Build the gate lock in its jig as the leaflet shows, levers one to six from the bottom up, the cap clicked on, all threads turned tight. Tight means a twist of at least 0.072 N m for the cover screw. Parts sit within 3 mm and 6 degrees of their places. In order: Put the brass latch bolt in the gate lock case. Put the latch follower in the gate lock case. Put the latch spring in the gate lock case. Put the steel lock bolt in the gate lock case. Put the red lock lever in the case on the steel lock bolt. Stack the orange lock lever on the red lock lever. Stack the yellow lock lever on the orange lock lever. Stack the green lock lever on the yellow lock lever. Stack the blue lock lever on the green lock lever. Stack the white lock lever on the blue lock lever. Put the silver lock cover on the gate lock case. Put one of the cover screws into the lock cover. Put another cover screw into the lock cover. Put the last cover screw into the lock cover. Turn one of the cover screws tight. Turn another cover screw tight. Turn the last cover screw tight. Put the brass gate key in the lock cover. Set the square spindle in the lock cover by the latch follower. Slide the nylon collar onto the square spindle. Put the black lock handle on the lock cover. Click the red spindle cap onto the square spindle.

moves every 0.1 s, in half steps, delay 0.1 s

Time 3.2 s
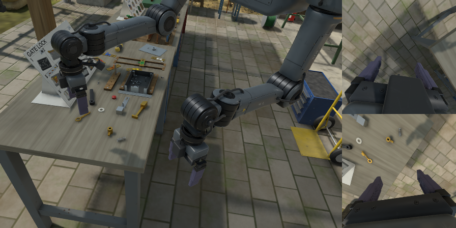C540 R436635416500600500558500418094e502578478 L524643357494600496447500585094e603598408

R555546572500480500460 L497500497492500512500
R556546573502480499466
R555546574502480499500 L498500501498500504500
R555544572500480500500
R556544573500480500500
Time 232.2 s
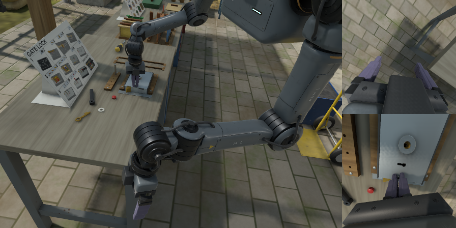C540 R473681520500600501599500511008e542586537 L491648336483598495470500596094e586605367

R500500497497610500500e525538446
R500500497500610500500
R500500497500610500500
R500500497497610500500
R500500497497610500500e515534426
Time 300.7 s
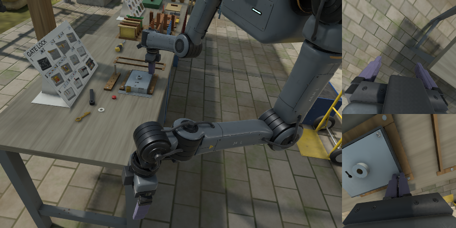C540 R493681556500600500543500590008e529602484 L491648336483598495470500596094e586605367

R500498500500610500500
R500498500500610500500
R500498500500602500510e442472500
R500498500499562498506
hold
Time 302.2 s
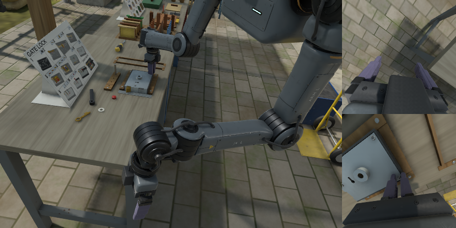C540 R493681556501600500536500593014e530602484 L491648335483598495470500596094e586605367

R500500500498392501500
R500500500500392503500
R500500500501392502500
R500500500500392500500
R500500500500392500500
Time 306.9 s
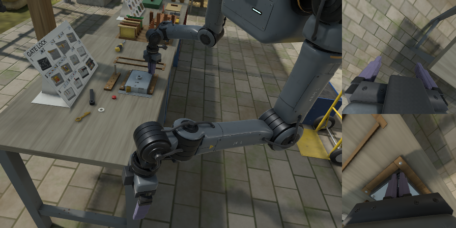C540 R493681556500600501572501430008e558600513 L491648336483598495470500596094e586605367

R499500498498608501500
R499500498497608500500
R499500498497610500500
R499500498500610500500
R499500498500610500500
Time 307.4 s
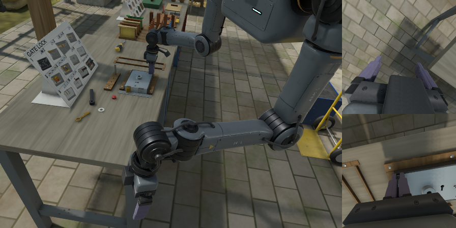C540 R493681556500600500476500403008e553604497 L491648336483598495470500596094e586605367

R499500498498608501500
R499500498498608501500
R499500498498610501500
R499500498498610501500
R499500498500610500500
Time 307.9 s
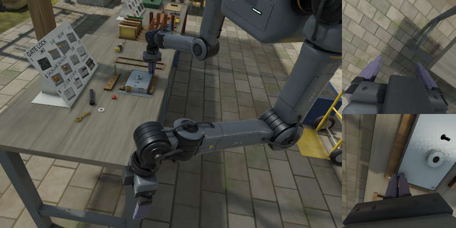C540 R493681556500600500404500472008e550605489 L491648336483598495470500596094e586605367

R499500498500610500500
R499498498498610501500
R500498500498610501500
R500498500500610500500
R500498500500608500500
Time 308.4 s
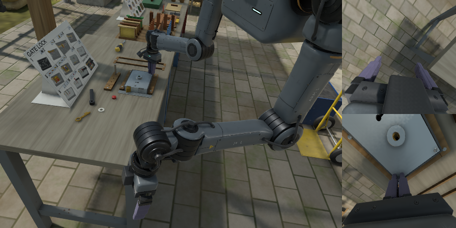C540 R493681556500600500428500569008e543604485 L491648336483598495470500596094e586605367

R500498500500610500500e465496496
R500498500500610500500
R500498500500610500500
R500498500500610500500
R500498500500610500500e444484496
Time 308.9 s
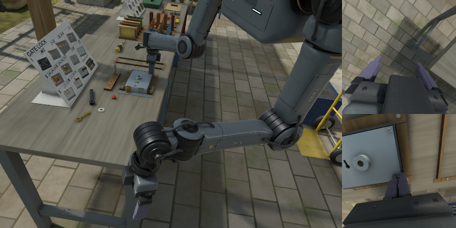C540 R493681556500600500523500597008e532603484 L491648336483598495470500596094e586605367

R500498500500610500500
R500498500500610500500
R500498500500608500500e435474499
R500498500500600500510
R500498500500564500506
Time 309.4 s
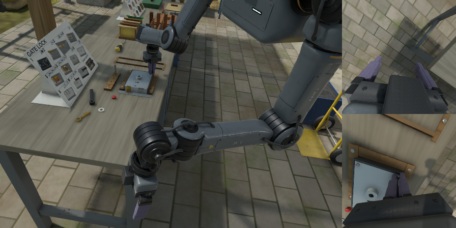C540 R493681556500600500596500529008e515597483 L491648336483598495470500596094e586605367

hold
hold
R500498500500500500500
hold
R500500500500492500500
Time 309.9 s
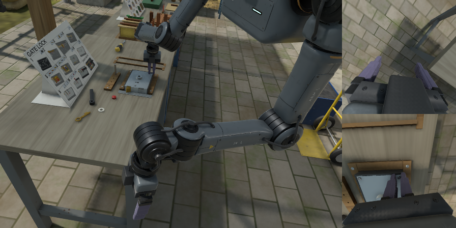C540 R493681556500600500600500500014e510595483 L491648336483598495470500596094e586605367

R501500502500452500500
R501500502500412500500e555526502
R501500502500394500500
R500500500500392500500
R498500501500392500500e566522503
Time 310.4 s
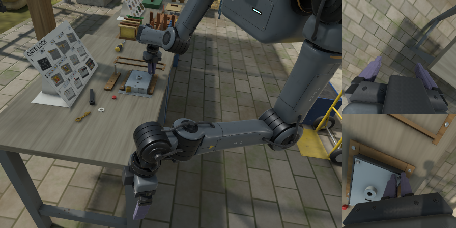C540 R493681556500600500585500553014e520599483 L491648336483598495470500596094e586605367

R500500500498390501500
R502500499498392501500
R498500501500392503500
R500500500501392502500
R500500500500392500500
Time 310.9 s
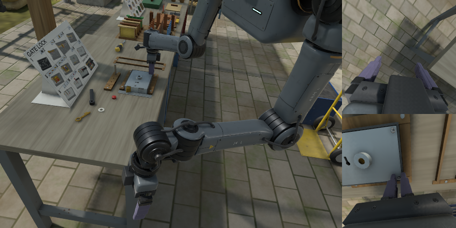C540 R493681556500600500496500600014e536603484 L491648336483598495470500596094e586605367

R500500500498392501500
R498498501500392503500
R500500500501392502500
R500500500500392500500
R500500500500392500500
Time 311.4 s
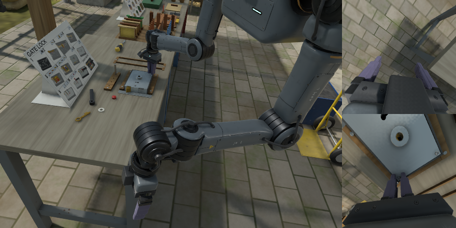C540 R493681556500600500412500547014e545605485 L491648336483598495470500596094e586605367

R498500501498392501500
R500500500498392501500
R498500501500392500500
R500500500500392500500
R499500498498392501500e514498531
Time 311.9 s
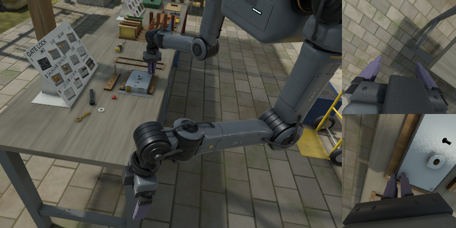C540 R493681556500600500415500447014e550605490 L491648336483598495470500596094e586605367

R500500500498392501500
R501500502500392500500
R500500500500390500500
R499500498498390501500
R500500500498392501500
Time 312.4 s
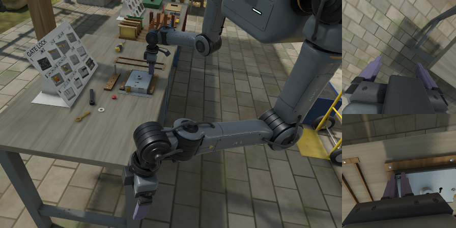C540 R493681556500600500503500400014e554603500 L491648336483598495470500596094e586605367

R500500500500392500500
R500500500500392500500
R500498500498394501500
R500500500498392501500e514472565
R500500500500392500500
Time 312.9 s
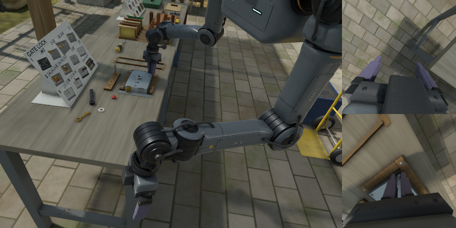C540 R493681556500600500588500453014e559598517 L491648336483598495470500596094e586605367

R500500500500392500500
R500500500500392500500e506464556
R500500500500392500500
R499500498498400501500
R500498503498438501500e498480528
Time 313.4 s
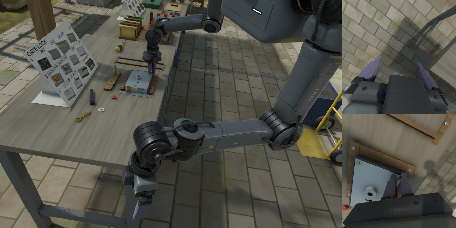C540 R493681556500600500585500552014e561588534 L491648336483598495470500596094e586605367

hold
R500500497500498500500
R499500498500500500486
hold
hold
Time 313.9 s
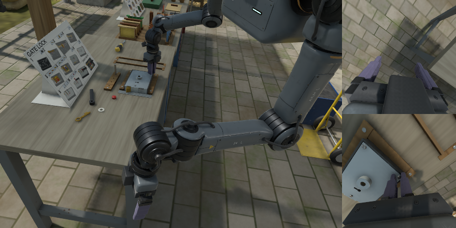C540 R493681556500600500567500574014e561586537 L491648336483598495470500596094e586605367

hold
hold
hold
hold
hold
R500500500500546500500
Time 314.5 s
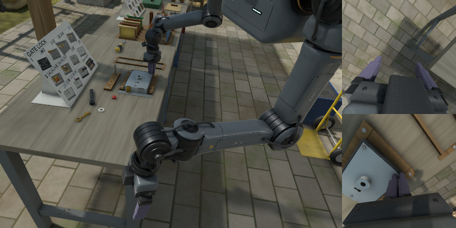C540 R493681556500600500568500574008e561586537 L491648336483598495470500596094e586605367

R500500500500594500500
R499500498500608500500e498540443
R499500498500608500500
R500500500500610500500e490536437
R500500500500610500500
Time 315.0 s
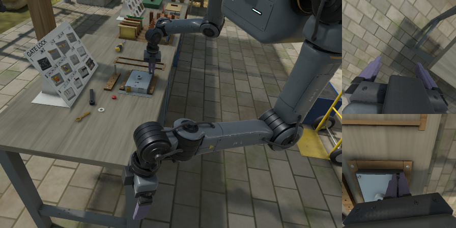C540 R493681556500600500600500496008e561593526 L491648336483598495470500596094e586605367

R500500500500608500500
R500500500498608501500e482530431
R500500500498608501500
R500500500500608500500
R500500500499608498500
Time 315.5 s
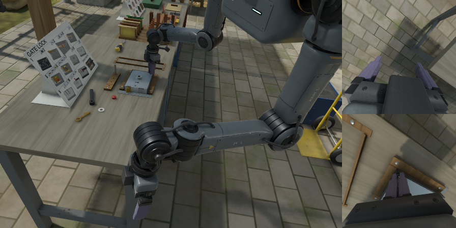C540 R493681556500600500547500412008e557601508 L491648335483598495470500596094e586605367

R500500500499610498500
R500500500500610500500
R500500500498608501500
R500500500498608501500
R499500498500608500500
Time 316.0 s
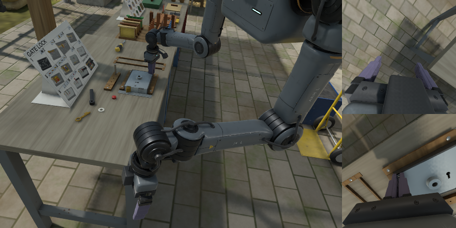C540 R493681556500600500447500415008e553604495 L491648336483598495470500596094e586605367

R499500498500608500500
R499500498500608500500
R499500498500610500500
R499500498498610501500
R499500498498608501500
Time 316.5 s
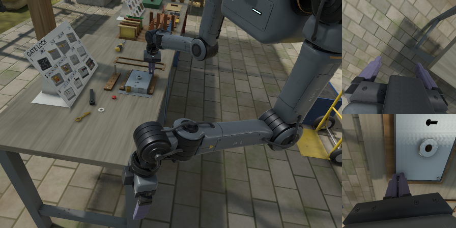C540 R493681556500600500400500504008e549605488 L491648336483598495470500596094e586605367

R499500498500608500500
R500500500500608500500
R500500500500610500500
R500500500500610500500
R500500500502608499500
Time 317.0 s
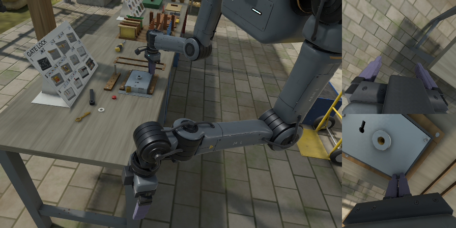C540 R493681556500600499453500588008e542604485 L491648336483598495470500596094e586605367

R500500500502608499500
R500500500500610500500e456490499
R500500500500610500500
R500500500500608500500
R500500500499608498500
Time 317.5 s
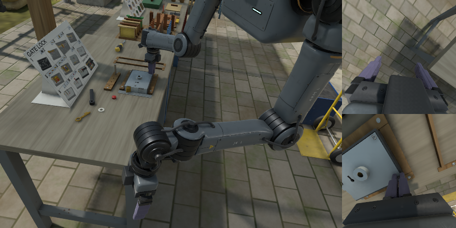C540 R493681556499600500553500585008e530602483 L491648336483598495470500596094e586605367

R500500500499608498500e438478502
R498500501500608500500
R500500500500600500500
R500500500500562500500
R500500500500522500500
